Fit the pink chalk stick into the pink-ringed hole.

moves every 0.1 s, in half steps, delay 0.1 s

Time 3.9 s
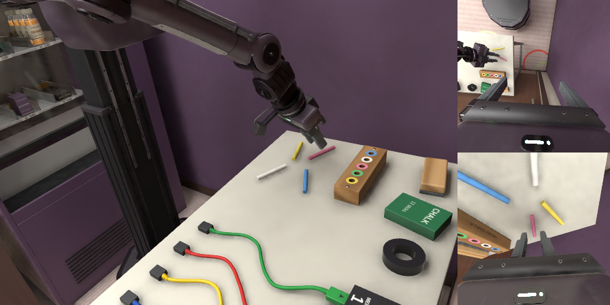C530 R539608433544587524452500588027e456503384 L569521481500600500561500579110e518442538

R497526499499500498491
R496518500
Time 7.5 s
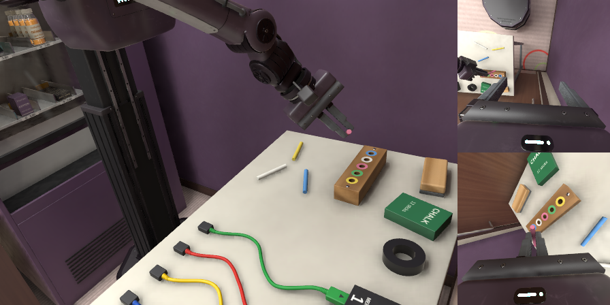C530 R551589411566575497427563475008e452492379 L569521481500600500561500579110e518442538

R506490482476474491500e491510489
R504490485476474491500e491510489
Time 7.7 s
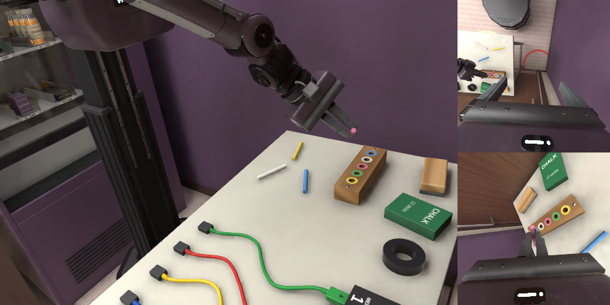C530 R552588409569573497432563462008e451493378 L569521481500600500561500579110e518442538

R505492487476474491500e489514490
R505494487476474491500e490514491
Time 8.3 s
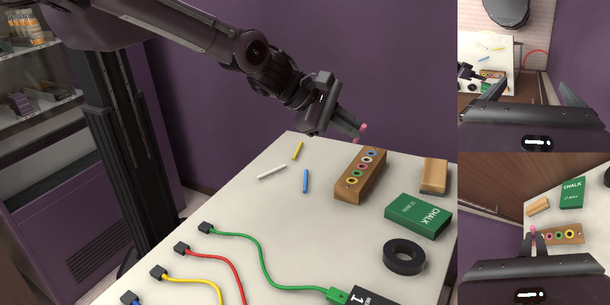C530 R554586405576565500455553428008e447496374 L569521481500600500561500579110e518442538

R501496493476474489500e494516496
R501498493476474491500e494518496
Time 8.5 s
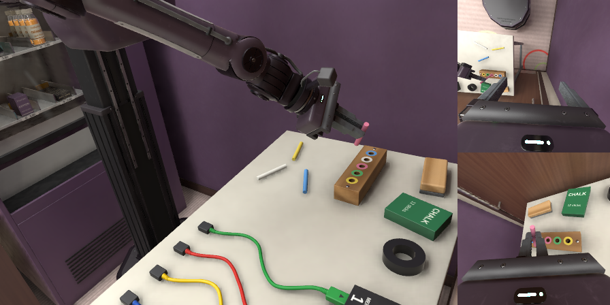C530 R555586404579562502465548419008e445498373 L569521481500600500561500579110e518442538

R500498496476476491500e491518495
R499500498476474491500e491522495
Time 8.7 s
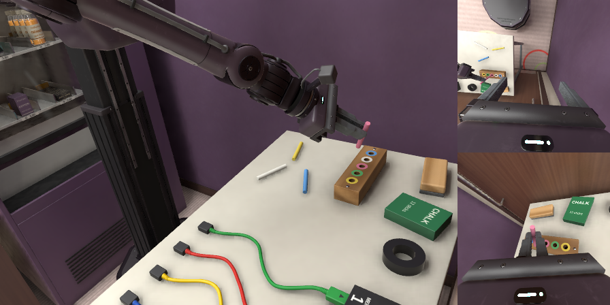C530 R556586403581559504475541412008e444499372 L569521481500600500561500579110e518442538

R500500500476474491500e492520497
R498500501476474491500e492518497
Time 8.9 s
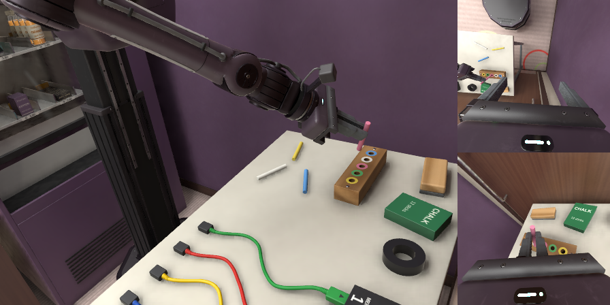C530 R556586403582557507485533407008e443501372 L569521481500600500561500579110e518442538

R497502503476474491500e492520497
R496502502476474491500
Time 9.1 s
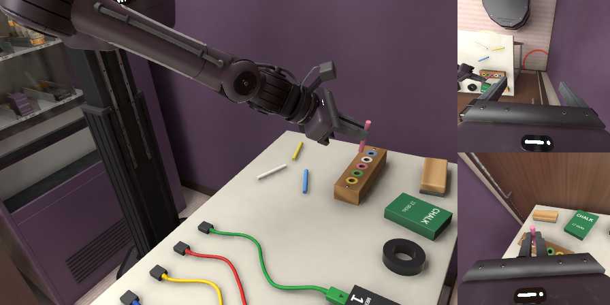C530 R556587403583555510496524403008e442503371 L569521481500600500561500579110e518442538

R494504502476476491500e498514501
R495506504479478492500e496520502
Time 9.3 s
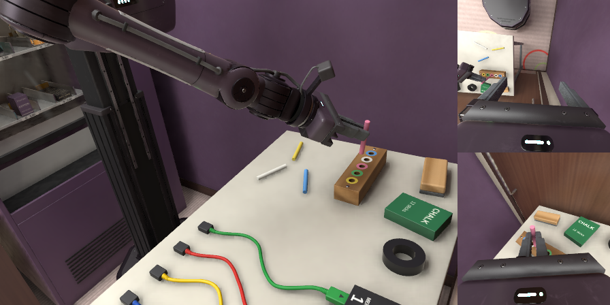C530 R556587403584553514506515401008e441504371 L569521481500600500561500579110e518442538

R495510504482482493500
R496512502489488494500
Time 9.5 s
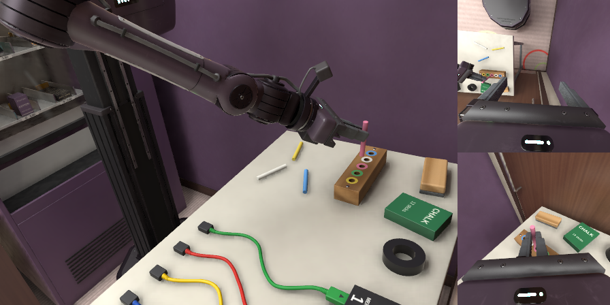C530 R556588404584551516515506401008e440506370 L569521481500600500561500579110e518442538

R496514502495494498500
R496508500
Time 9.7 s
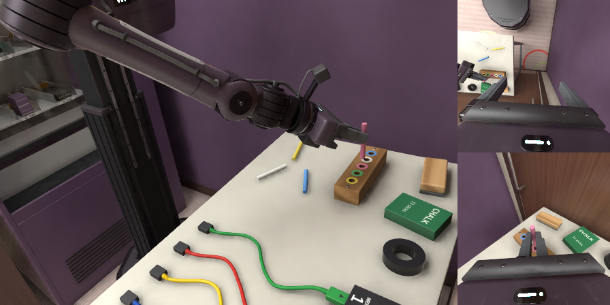C530 R556589404584550518520501402008e441507371 L569521481500600500561500579110e518442538

hold
hold
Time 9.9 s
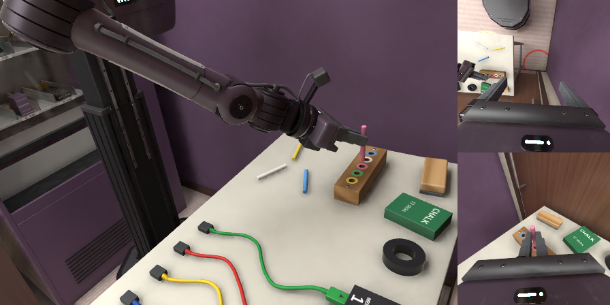C530 R556591404584551518521500402008e441507371 L569521481500600500561500579110e518442538

R497498499
hold
R498500501
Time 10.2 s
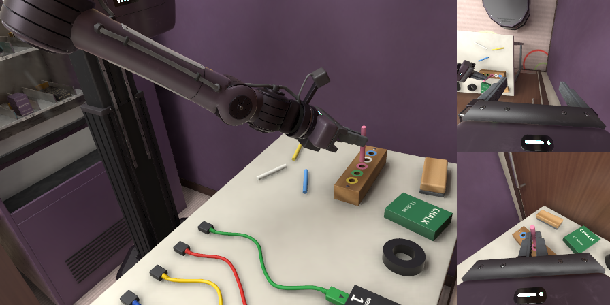C530 R555591404584551518521500402008e441507371 L569521481500600500561500579110e518442538

R498504501502500499500
R497504499
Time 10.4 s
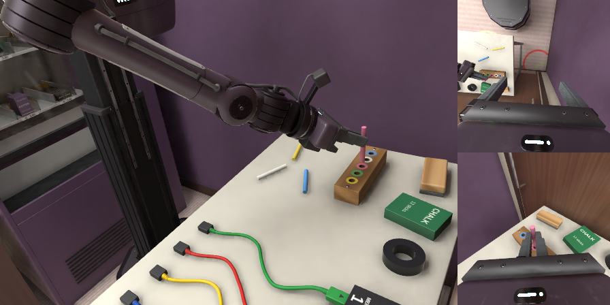C530 R556591404584551518521500402008e441507371 L569521481500600500561500579110e518442538

R497504499
R496506500
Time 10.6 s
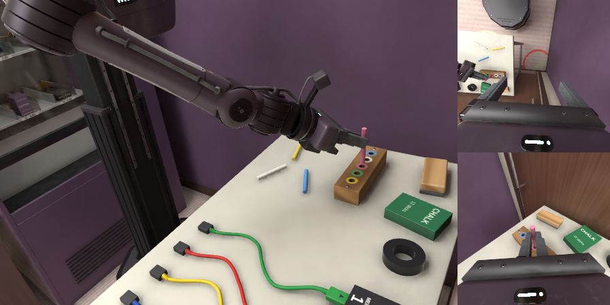C530 R556592404584550519521501402008e441508372 L569521481500600500561500579110e518442538

R496508502
R498508501
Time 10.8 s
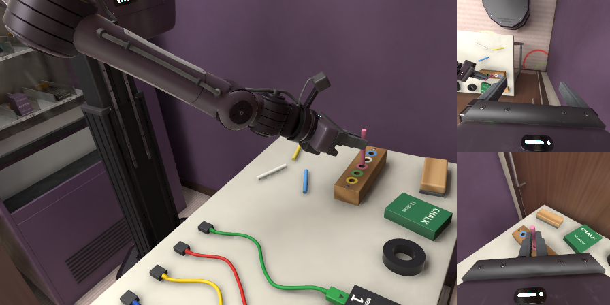C530 R555593404584550519521501402008e441509372 L569521481500600500561500579110e518442538

R497508499
R497508499
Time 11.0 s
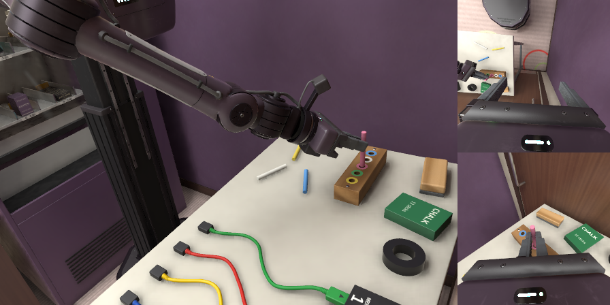C530 R556594404584550519521501402008e441510372 L569521481500600500561500579110e518442538

R496508502e497518503
R496508502e494522502
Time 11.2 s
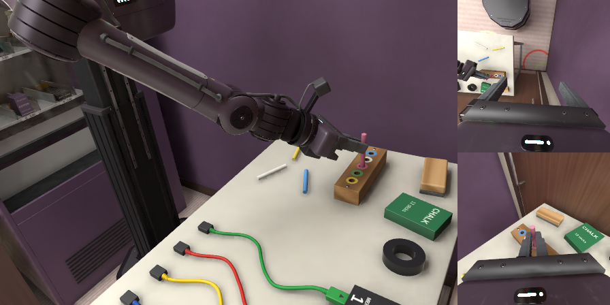C530 R556595404584550519521501402008e441510373 L569521481500600500561500579110e518442538

R497508497e497520503
R497508499e500514504
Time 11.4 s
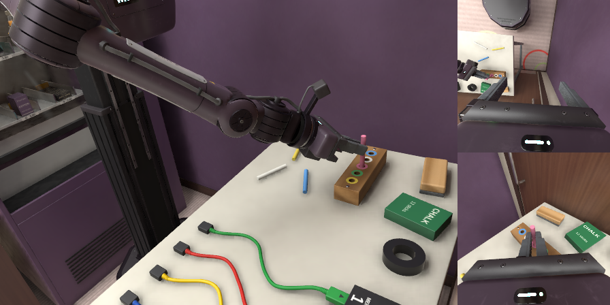C530 R556596404584550519521501402008e441513372 L569521481500600500561500579110e518442538

R498508501
R498508501
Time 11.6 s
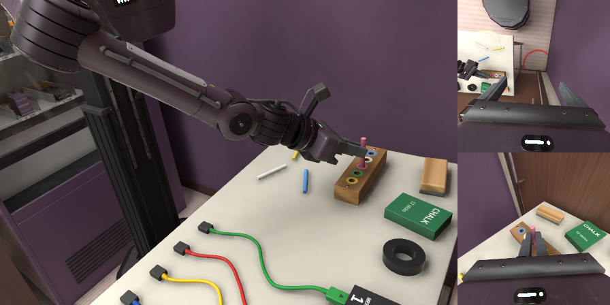C530 R556597404584550519521501402008e440514373 L569521481500600500561500579110e518442538

R496508500
R496508500
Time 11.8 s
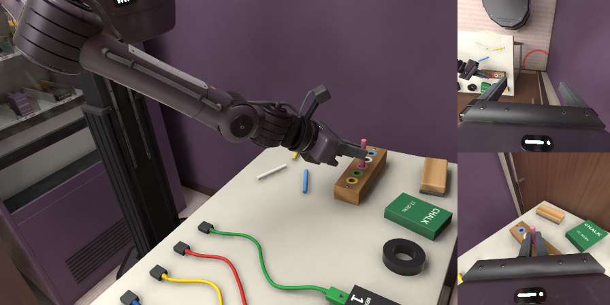C530 R556598404584550519521501402008e440515373 L569521481500600500561500579110e518442538

R497508499
R498506501
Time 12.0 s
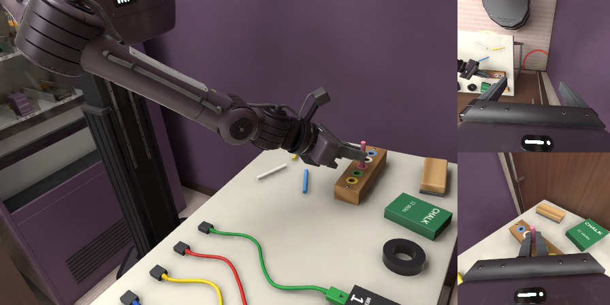C530 R556600404584550519521501402008e441516373 L569521481500600500561500579110e518442538

R498504501
R496506500
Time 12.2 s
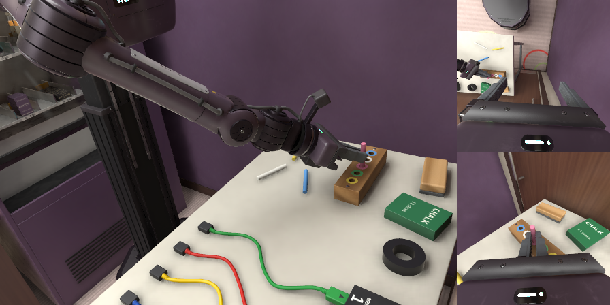C530 R556600404585550519521501402008e441516374 L569521481500600500561500579110e518442538

R496508500
R497512499
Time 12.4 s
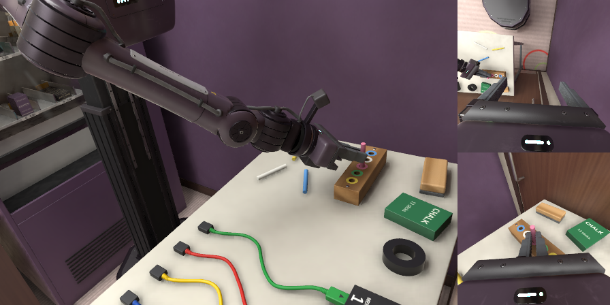C530 R556600404585549519521501402008e441517374 L569521481500600500561500579110e518442538

R497498499500500500500
R496500500499500503500
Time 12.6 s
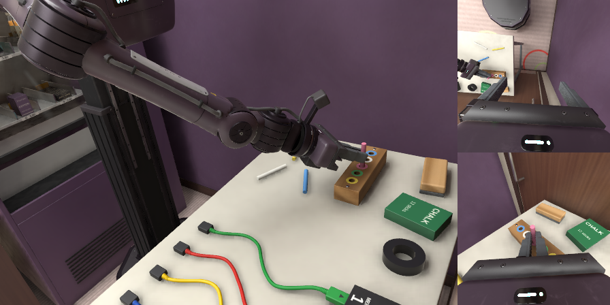C530 R556600404585549519521501402008e441517374 L569521481500600500561500579110e518442538

hold
hold
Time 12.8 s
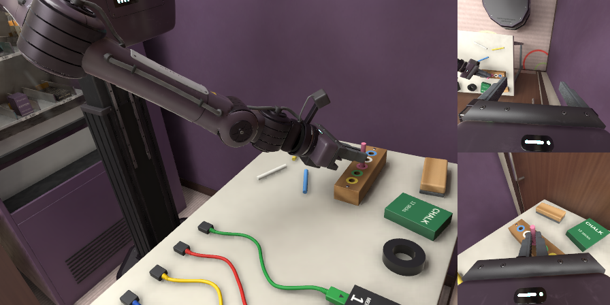C530 R556600404585550519521501402008e441517374 L569521481500600500561500579110e518442537

hold
hold
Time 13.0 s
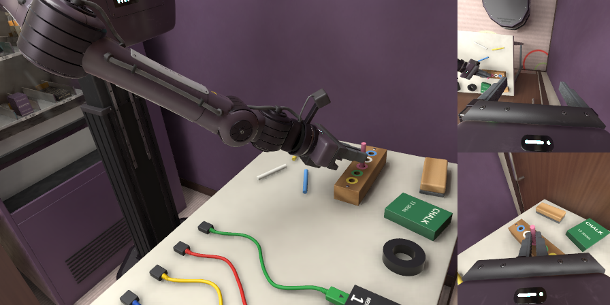C530 R556600404585550519521501402008e441516374 L569521481500600500561500579110e518442538

R496500500501500502518
hold
hold
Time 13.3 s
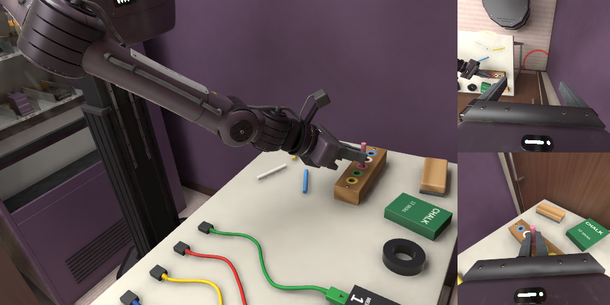C530 R556600404584550519521501402008e441516374 L569521481500600500561500579110e518442538

hold
hold
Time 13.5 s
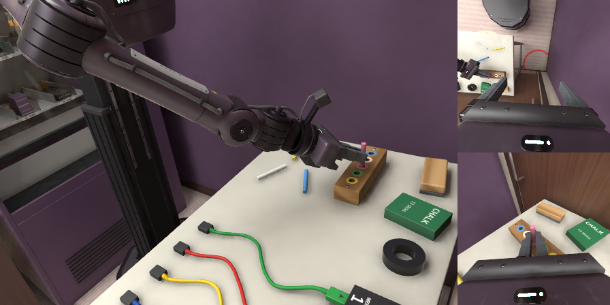C530 R556600404584550519521501402008e441516374 L569521481500600500561500579110e518442538

hold
R497494499
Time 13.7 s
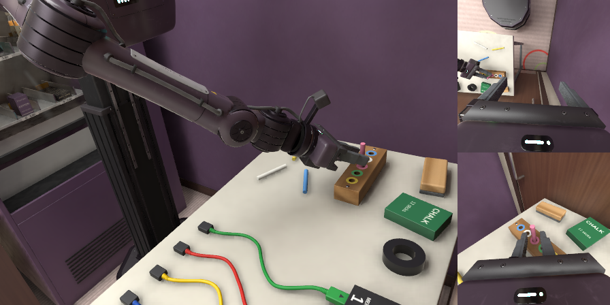C530 R555601404584551519521501402026e441516374 L569521481500600500561500579110e518442538

R486484497
R473472494
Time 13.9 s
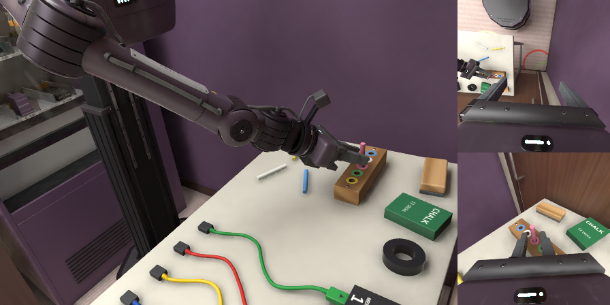C530 R555600404584551519521501402026e441516374 L569521481500600500561500579110e518442538

R462458492
R453446492
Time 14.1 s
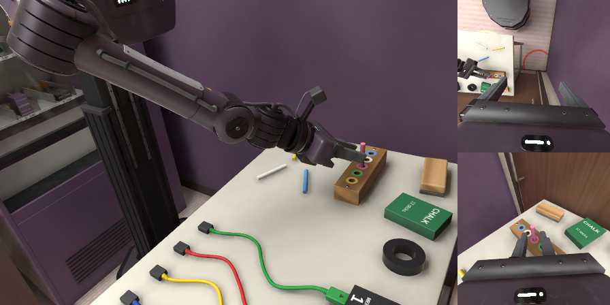C530 R553598403584551519521501402026e438514371 L569521481500600500561500579110e518442538

R454438489
R459436491
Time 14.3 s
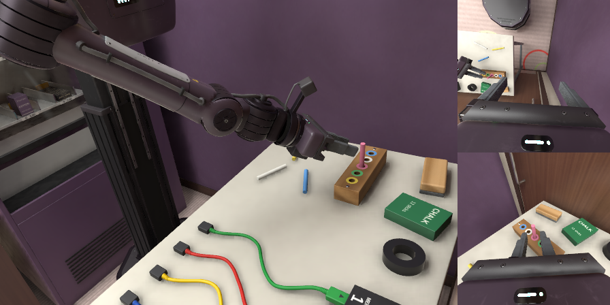C530 R548592402584551519521501402026e433509367 L569521481500600500561500579110e518442538

R467446495
R477458497
